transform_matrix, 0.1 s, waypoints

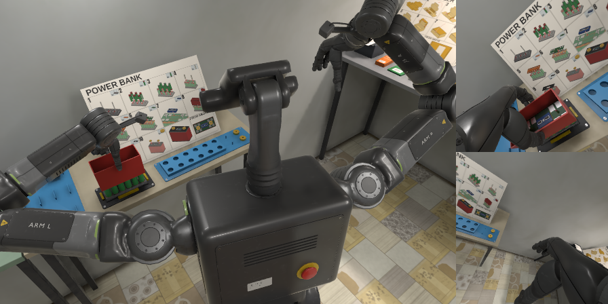R 360 -298 339, 0 0 -100, 100 0 0, 96, tips 15 -12 123, 21 106 124, 4 106 125, -13 107 122, -28 104 102. L 425 324 132, 0 1 -100, -95 -31 0, 57, tips 15 -9 124, 24 -82 125, 6 -82 125, -10 -42 56, -22 -42 51. Base. Camera -308 160 761, 71 -18 -67, -27 -96 -2
right matrix: -0.001 1.000 -0.001 0.360 1.000 0.001 0.002 -0.298 0.002 -0.001 -1.000 0.339; gripper: 0.096; thumb: 0.015 -0.012 0.123; index: 0.021 0.106 0.124; middle: 0.004 0.106 0.125; ring: -0.013 0.107 0.122; little: -0.028 0.104 0.102
left matrix: 0.312 -0.950 0.001 0.425 -0.950 -0.312 0.007 0.324 -0.006 -0.003 -1.000 0.132; gripper: 0.057; thumb: 0.015 -0.009 0.124; index: 0.024 -0.082 0.125; middle: 0.006 -0.082 0.125; ring: -0.010 -0.042 0.056; little: -0.022 -0.042 0.051
base: 0.000 0.000 0.000

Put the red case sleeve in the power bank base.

right matrix: 0.000 1.000 -0.002 0.359 1.000 0.000 0.001 -0.298 0.001 -0.002 -1.000 0.339
left matrix: 0.311 -0.950 -0.015 0.426 -0.950 -0.311 0.001 0.324 -0.006 0.014 -1.000 0.123; gripper: 0.042; thumb: 0.016 -0.022 0.123; index: 0.023 -0.074 0.125; middle: 0.006 -0.076 0.125; ring: -0.010 -0.041 0.057; little: -0.021 -0.040 0.052
base: 0.000 -0.001 0.000
